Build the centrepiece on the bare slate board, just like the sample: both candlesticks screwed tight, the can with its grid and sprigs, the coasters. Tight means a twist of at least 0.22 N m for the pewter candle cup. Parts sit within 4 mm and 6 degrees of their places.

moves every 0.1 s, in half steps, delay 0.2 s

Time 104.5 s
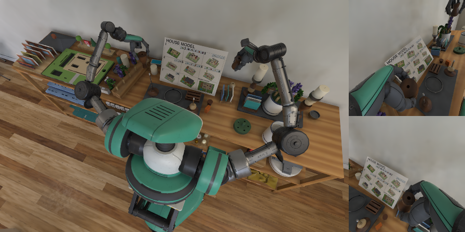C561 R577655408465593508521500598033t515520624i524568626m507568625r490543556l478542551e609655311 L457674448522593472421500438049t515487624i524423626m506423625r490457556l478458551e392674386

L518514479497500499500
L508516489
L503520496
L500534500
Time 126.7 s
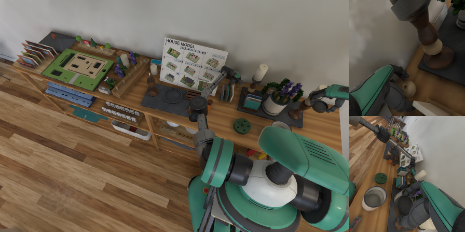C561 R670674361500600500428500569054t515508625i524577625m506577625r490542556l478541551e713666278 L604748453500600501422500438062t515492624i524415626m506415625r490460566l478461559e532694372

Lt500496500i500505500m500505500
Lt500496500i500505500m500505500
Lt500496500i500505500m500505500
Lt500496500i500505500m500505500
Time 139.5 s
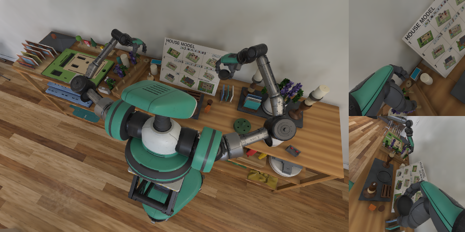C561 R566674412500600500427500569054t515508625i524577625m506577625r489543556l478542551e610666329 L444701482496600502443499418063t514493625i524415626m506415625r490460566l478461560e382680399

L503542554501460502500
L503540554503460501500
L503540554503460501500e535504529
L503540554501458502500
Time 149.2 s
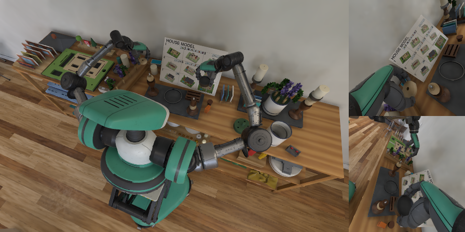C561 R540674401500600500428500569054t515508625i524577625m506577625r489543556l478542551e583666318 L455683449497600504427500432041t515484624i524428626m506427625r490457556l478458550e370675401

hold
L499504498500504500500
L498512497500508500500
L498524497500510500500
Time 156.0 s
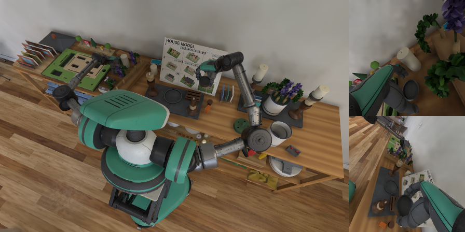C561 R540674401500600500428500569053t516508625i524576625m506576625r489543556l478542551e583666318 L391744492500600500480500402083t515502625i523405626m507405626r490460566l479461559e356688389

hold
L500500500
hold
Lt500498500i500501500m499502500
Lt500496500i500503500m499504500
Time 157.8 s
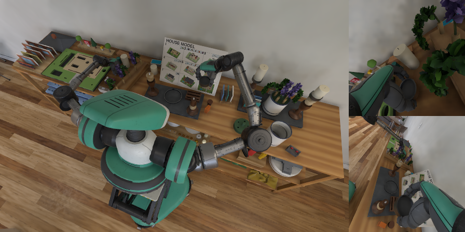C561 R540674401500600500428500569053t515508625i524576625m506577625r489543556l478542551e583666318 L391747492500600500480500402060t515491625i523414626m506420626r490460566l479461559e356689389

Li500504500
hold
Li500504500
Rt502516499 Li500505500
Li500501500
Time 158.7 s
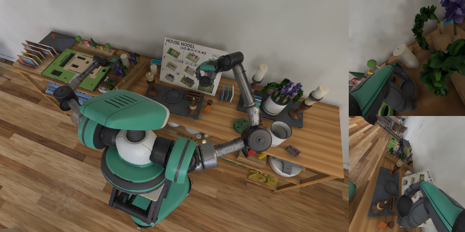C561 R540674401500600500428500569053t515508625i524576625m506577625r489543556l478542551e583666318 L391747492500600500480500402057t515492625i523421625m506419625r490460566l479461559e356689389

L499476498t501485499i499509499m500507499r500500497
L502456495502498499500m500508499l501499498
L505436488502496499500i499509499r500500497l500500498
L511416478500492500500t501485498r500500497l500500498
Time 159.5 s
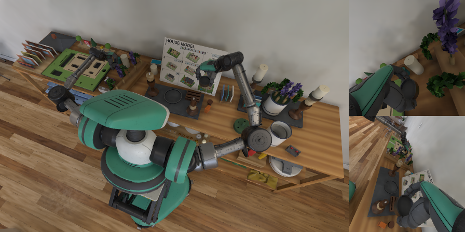C561 R540674401500600500428500569053t515508625i524576625m506577625r489543556l478542551e583666318 L393727487500600500487500401054t515490624i524422625m506421625r490460559l479460554e353685386

L519394460500482500500r500499499l500499499
L517392461498482501500
L519394460497482499500e510478513
L527402457499482498500r499499499l500499499
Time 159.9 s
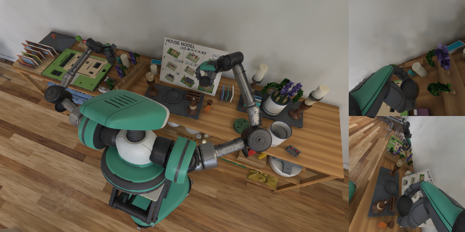C561 R540674401500600500428500569053t515508625i524576625m506577625r489543556l478542551e583666318 L396705479500600501501501400054t515490624i524422625m506421625r490459557l478459552e352681384

L535416453500482500500
L551440448498482501500
L567460444498484501500
L580482439498484501500
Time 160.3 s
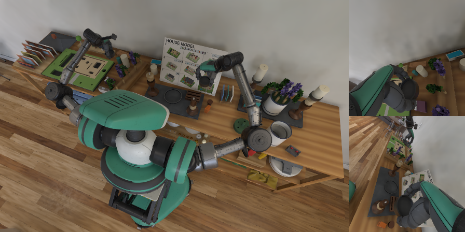C561 R540674401500600500428500569053t515508625i524576625m506577625r489543556l478542551e583666318 L402686470500600501514501401054t515490624i524422625m506421625r490458556l478458551e354677387

L589492434498482501500
L592498432497482499500
L595500433497482499500e548480540
L595502433497482499500e545456532
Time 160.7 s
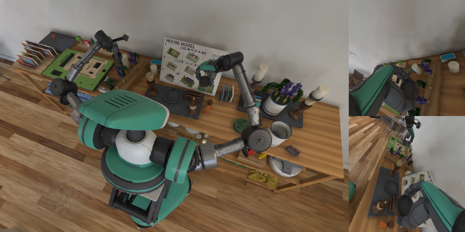C561 R540674401500600500428500569053t515508625i524576625m506577625r489543556l478542551e583666318 L418682457499600501526501404054t515490624i524422625m506421625r490458556l478458551e360676393

Re501500502 L595500433500482500500e544428521
L591500433500484500500e548416512
L584504437497484499500e552420510
L566514449497486499500e546444508
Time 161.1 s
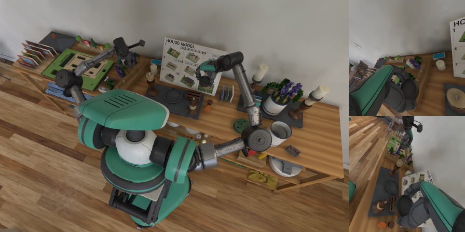C561 R540674401500600500428500569053t515508625i524576625m506577625r489543556l478542551e583666318 L438683443499600501539501408054t515490624i524422625m506421625r490458556l478458551e369668399

L548520466499490498500e535464505
L527520483499494498500e517480502
L511518491e506488499
L502510495
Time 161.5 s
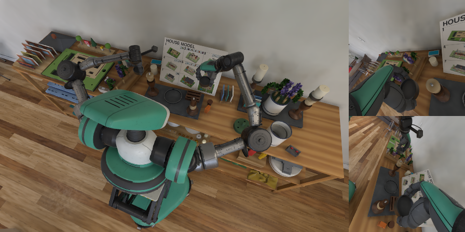C561 R540674401500600500428500569053t515508625i524576625m506577625r489543556l478542551e583667318 L450686434499600501547501412054t515490624i524422625m506421625r490458556l478458551e378655401

hold
hold
hold
L511500508e512488500
L525504516e525474500
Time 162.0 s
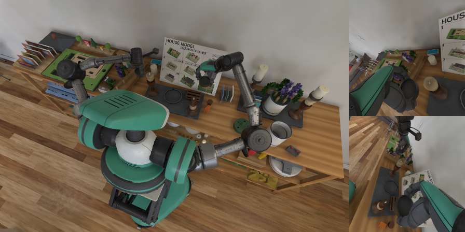C561 R540674401500600500428500569053t515508625i524576625m506577625r489543556l478542551e583667318 L451688433500600500547500412054t515490624i524422625m506421625r490458556l478458551e379653401

L542506525e537464500
L549510530e547464501
L543510527e541468500
L530512520e531482501
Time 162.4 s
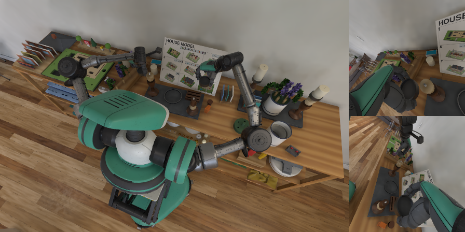C561 R540674401500600500428500569053t515508625i524576625m506577625r489543556l478542551e583667318 L456689436500600500547500412054t515490624i524422625m506421625r490458556l478458551e383649401

L515510510
L506514503
L503514501
L500514500
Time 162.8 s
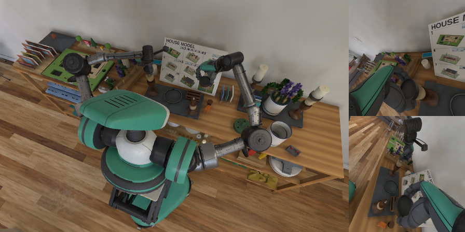C561 R540674401500600500428500569053t515508625i524576625m506577625r489543556l478542551e583667318 L463692440499600500547500412054t515490624i524422625m506421625r490458556l478458551e390645401

L499510498
L499508498
hold
L500504500
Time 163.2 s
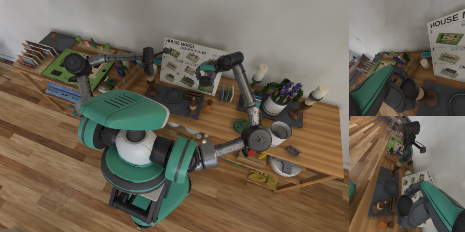C561 R540674401500600500428500569053t515508625i524576625m506577625r489543556l478542551e583667318 L463695440500600500547500412054t515490624i524422625m506421625r490458556l478458551e390646402

hold
hold
R498504501500496500500
R495510507500492500500
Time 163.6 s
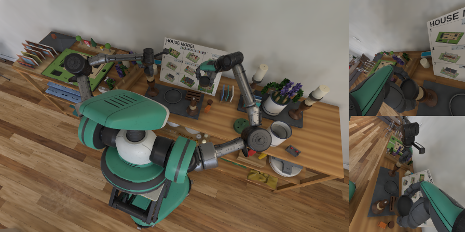C561 R540674401500600500428500569053t515508625i524576625m506577625r489543556l478542551e583667318 L463696440500600500547500412054t515490624i524422625m506421625r490458556l478458551e390646402

R492520514500484500500
R488530520500476500500
R484540525500470500500e492506530
R483544528500466500500 Lm500508497r500499500
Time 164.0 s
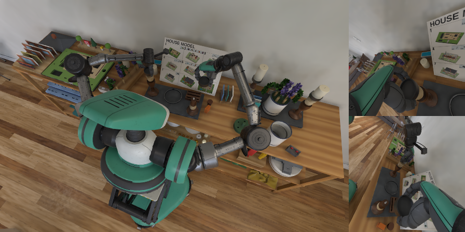C561 R539676403500600500424499565053t515508625i524576625m506577625r489543556l478542551e583668320 L463696440500600500547500412054t515490624i524422625m506421625r490458556l478458551e390646402

R482544529500464500500
R482546529500464500500
R483548528502468499500
R484548525501470497500
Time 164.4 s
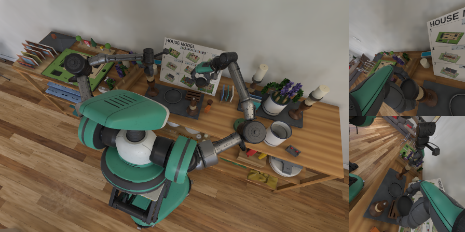C561 R536685409499600500411499545053t515508625i524576625m506577625r489543556l478542551e581670328 L463696440500600500547500412054t515490624i524422625m506421625r490457556l478458551e390647402

R487546519499476498500
R491542512500484500500
R497532506500492500500
R498520501
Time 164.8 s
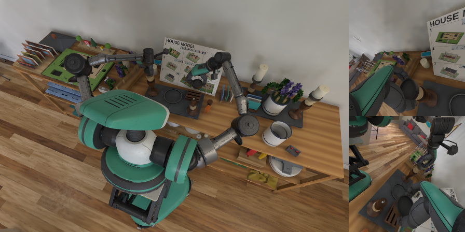C561 R532695414500600500403500524053t515508625i524576625m506577625r489543556l478542551e577674336 L463696440500600500547500412054t515490624i524422625m506421624r490457556l478458551e390647402

R500510500
hold
hold
hold
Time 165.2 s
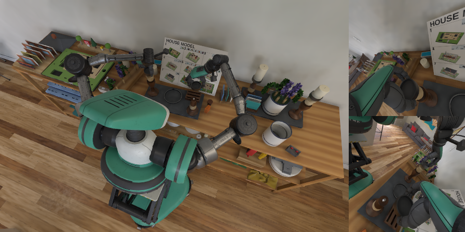C561 R532701415500600500402500521053t515508625i524576625m506577625r489543556l478542551e577676337 L463696440500600500547500412054t515490624i524422625m506421624r490457556l478458551e390647402

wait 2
R501498497
R503498496
hold
R501498497500498500500
R499498498
R498498497 Lt503485499i498508499
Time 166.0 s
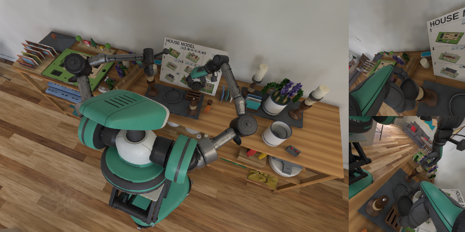C561 R532701415500600500402500521053t515508625i524576625m506577625r489543556l478542551e577676337 L463696440500600500547500412054t515490624i524422625m506421624r490457556l478458551e390647402

R497500486
R493504472e513498474
R489508456e520500461
R487508445
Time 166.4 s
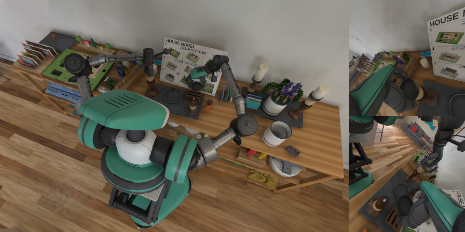C561 R532701414500600500402500520053t515508625i524576625m506577625r489543556l478542551e578676336 L463696441500600500547500412054t515490624i523422625m506421624r490457556l478458551e390647402

R489510451
R492510465
R494514481
R497514490
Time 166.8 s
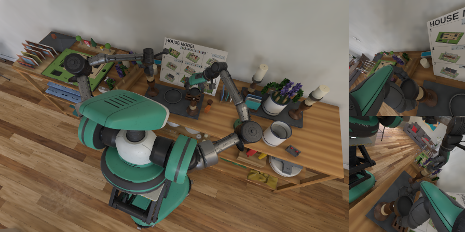C561 R529703404500600500402500520053t515508625i524576625m506577625r489543556l478542551e581677328 L463696440500600500547500412054t515490624i523422625m506421624r490457556l478458551e390647402

R501514497
R502514499
R499512498 Lt501485499
R499508498
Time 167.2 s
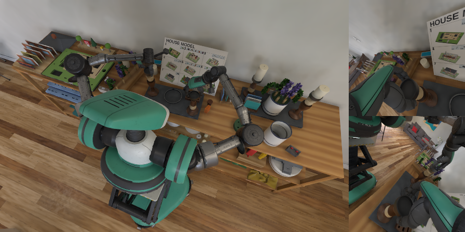C561 R528706402500600500402500520053t515508625i524576625m506577625r489543556l478542551e582678326 L463696440500600500547500412054t515490624i523422625m506421624r490457556l478458551e390647402

hold
hold
hold
R501498497500546500500 L501496497500546500500
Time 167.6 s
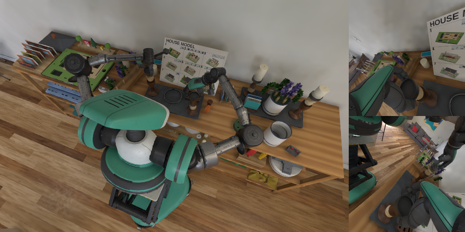C561 R528708402500600500402500520053t515508625i524576625m506577625r489543556l478542551e583679325 L463696441500600500547500412054t515490624i523422625m506421624r490457556l478458551e390647402

R501498497500592500500e521486431 L501498497500592500500e420528481
R501498497502614499500 L498496497502612499500
R501498497503614501500t503514500i498491499 L498496497502614499500
R501498497503612501500 L499498498502612499500t499486499m501506499e424548472
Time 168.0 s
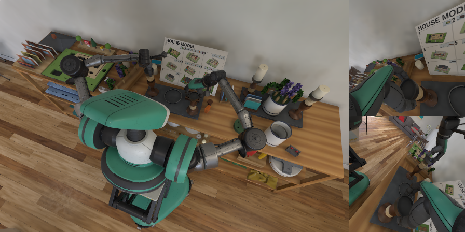C561 R528708402500600499413501549053t514508624i524576625m506577625r489543556l478542551e585678319 L463696441499600499518500402054t515490624i523422625m506421624r490457556l478458551e382649401

R500498496501612502500 L498496497502610499500
R500498496500610500500t505513499 L496496497502608499500
R500498496500610500500e486470549 L496498500501608497500
R497498495500610500500 L496496500501608497500
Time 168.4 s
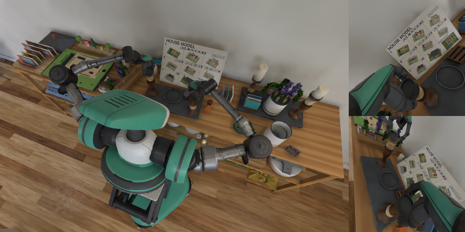C561 R529708402500600500475500597054t513510625i523578626m506579625r489543556l478542551e586675312 L463696440499600500442500419054t516490624i523421625m507421625r490457556l478458551e367659396

R497498495502610499500t503511499i499488498 L496496500502608499500
R495498496499612498500 L497496502500610500500
R495498496499614498500e444448596 L497496502500614500500t497487499i500509499e560504542
R494498497497614499500t501510500e432418579 L496498500499614498500e543496527
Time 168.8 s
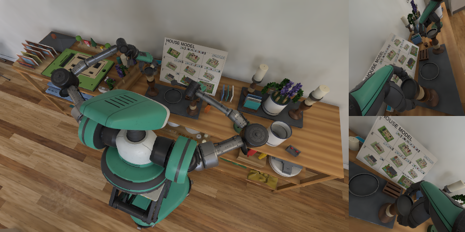C561 R529708402499600500550500587054t516510625i523579626m506579625r489543556l478542551e582670325 L463696440499600501401500483054t517490625i523421625m507421625r490457556l478458551e367665397

R494496497499614498500e425404563 L496496500500614500500
R494496497499582498500e440430541 L497496502498584501500e578504536
R495496498499538498500 L498496501498540501500
hold
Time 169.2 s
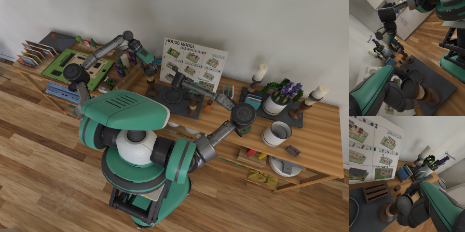C561 R530708402499600500597501523054t516510625i524579625m506579625r489543556l478542551e569656341 L463696440501600501420500559054t515489625i524420625m507420625r490457556l478458551e381664406

hold
R497498499500500500500t499510499 L497498499500500500500
hold
hold
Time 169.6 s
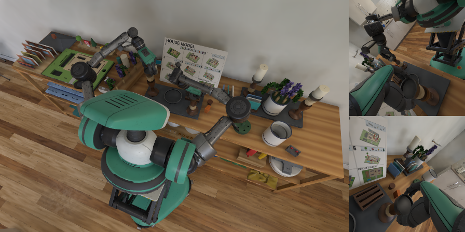C561 R530708402500600500600500507054t516510625i524579625m506579625r489543556l478542551e566652343 L463696440501600501431500573054t515489625i524420626m507420625r490457556l478458551e386665408

hold
hold
R497498499 L497498499500500500500
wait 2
R497498499 Lt500489499m499508498
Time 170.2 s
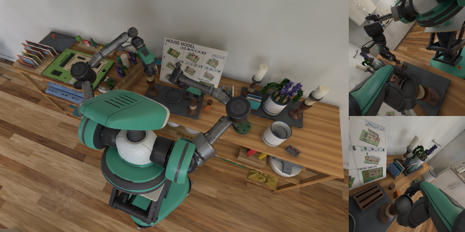C561 R530708402500600500600500506054t516509625i524578625m506578625r489543556l478542551e566652343 L463696440501600502431500573054t515489625i524420626m507420625r490457556l478458551e386665408

R497498499500502500500t499507500i499494499m500496499 L498498501498500501500t500493500i499506500m500505499
R493498499500504500500t500501500i500499500m500499500e494490501 L497498502497502502500t500499500i500501500m500501500
R491498500500488500500t500499500i500501500m500501500e494474490 L497498502497486502500t500501500i500499500m500499500
R493498499498444501500t500498500i500501500m500501500e511460455 L497500502497444502500t499502500i500499500m500499500
R495498498498404501500t500497500i500501500m500501500 L496498500498404501500t499502500i500498500m500498500
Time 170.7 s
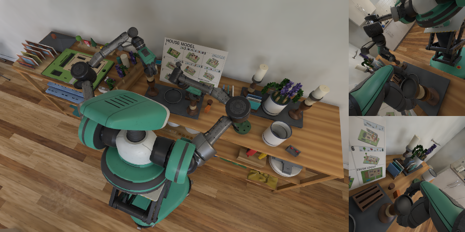C561 R530708402500600500600500505056t516509625i524579625m506579625r489543556l478542551e566652343 L463696440501600501432500573056t515489625i525419626m507419625r490457556l478458551e386665408

R495498496500386500500t500497500i500501500m500501500 L496500497497386499500t500503500i500498500m500498500
R496500497500384500500i500502500m500502500 L499500498497384499500t500503500i499498500m500497500e424494451
R497500499499384498500t501500500 L500500500497386499500i499498500
R499500498499386498500t500501500 L499498498499388498500r500501502l500501501
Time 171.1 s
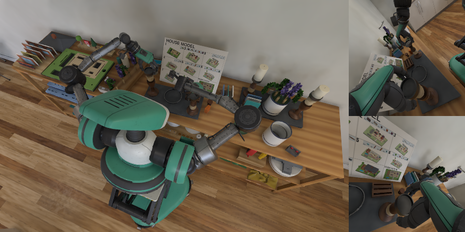C561 R529708401500600500576500565062t516506625i524583625m506583626r489543556l478542551e572649331 L462696440500600501401499516061t515492625i525416626m507416625r490457556l478458551e374666402

R499498498502388499500m501500499e539552418 L501498497499390498500r500502503l500501502e477480476
R502500499501390502500m501499499 L503500496499392498500t500499500m499500500r500503505l501502505
R502498499501392502500 L502500499500394500500r500501506l501501503
R503500501501396502500i500499500 L500502500500396500500r500500504l501502505e536458512
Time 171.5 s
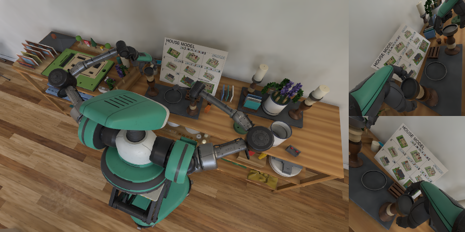C561 R529708401501600499506501600063t516506625i524583625m507584625r489543556l478542551e583660314 L462696440500600500420500440064t515493625i524414626m507414625r490458558l478459552e365663395

R501500502500398500500m500498500 L500500500498396501500r500499503l500501504
R501500502500396500500 L500500500499396503500r500500502e572442521
R500498500501392502500 L500500500499392503500r500500502
R500498500501388502500 L500500500499388503500l501500501
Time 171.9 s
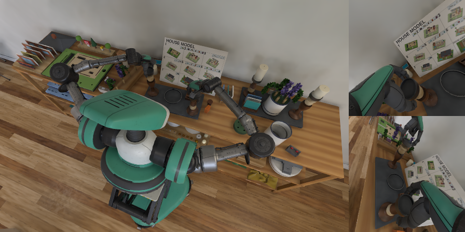C561 R529708401501600499437501578062t516506625i524583625m507583625r489543556l478542551e585666310 L463696440501600500481500402064t515492625i524414626m506414625r490459564l478461558e371655397

R500500500501414502500 L500500500499414503500r500501501e582468518
R498500501501456502500 L500500500499456503500
Rt500501500i500503500m499503501r500498503l501498502
Rr500499503l500499503
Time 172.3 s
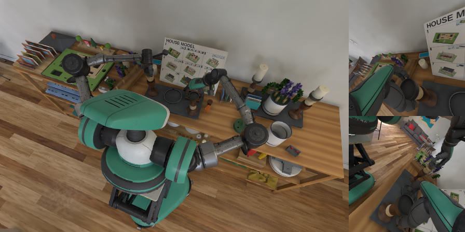C561 R529708402499600500402499522061t516506625i524583625m507583625r489543556l478542551e583669322 L463696441500600501545501411063t515492625i524414626m506414625r490460566l479461559e388646401

Rt499501500r500498507l501498505
Rr500500504l500499503
Rm500501500r500500504l501498503 L500502500
R501502502r500500502l501499503 L500502500
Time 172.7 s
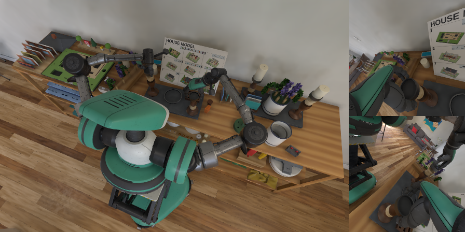C561 R529708401499600500402499520063t515507625i524585625m506585626r490541561l478540555e583670323 L463696440500600501547501412063t515492625i524414626m506414625r490460566l479461559e390645401

Rr500500502
R500500500499500498500r500500502
Rl500500501
Rr500499501
